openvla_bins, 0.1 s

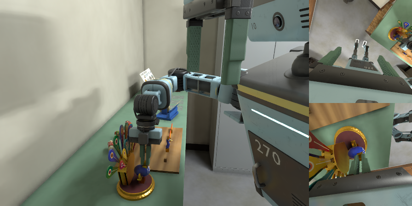R -33 211 746, -2 99 12, 98 4 -18, 8. L 80 -51 304, 1 96 29, -20 -28 94, 110. Base. Camera 525, -1 -96 -28

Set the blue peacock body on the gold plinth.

129 128 128 128 128 128 75 128 128 128 128 128 128 255 128 128 128
